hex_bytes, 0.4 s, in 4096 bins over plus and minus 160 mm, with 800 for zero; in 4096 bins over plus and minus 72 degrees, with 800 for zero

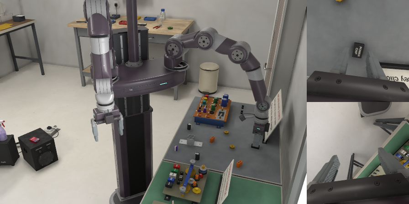R -195 693 1009, 0 100 0, 91 0 40, 94. L 513 901 1232, 0 100 0, 41 0 91, 42. Base. Camera 938, -1 47 88, 100 1 0

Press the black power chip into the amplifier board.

8008008008008008000008008028B48008008008CB800800800
